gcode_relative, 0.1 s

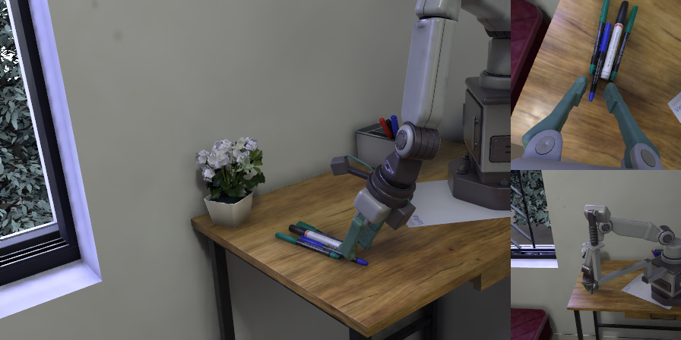R 297 317 35, 40 -30 -87, -59 -81 0, 28. Camera 277 1151 460, 20 -92 -33, -98 -18 -8

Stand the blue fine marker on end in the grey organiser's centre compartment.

G91 G1 X0.4 Y0.4 Z-5.3
